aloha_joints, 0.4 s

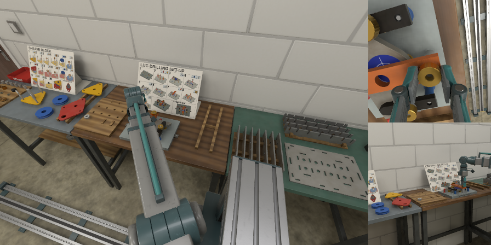R joints 53 95 39 39 0 -95 139, 371 -429 101, 0 0 -100, 20 98 0, 31. Torso joints 674. Base. Camera -22 93 786, 20 -67 -72, -96 -29 0
[0.928, 1.653, 0.039, 0.039, 0.000, -1.654, 2.419, 0.32, 0.674, 0.000, 0.000, 0.000]

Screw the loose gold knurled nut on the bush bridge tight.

[0.929, 1.653, 0.039, 0.039, 0.005, -1.655, 1.382, 0.47, 0.674, 0.000, 0.000, 0.000]
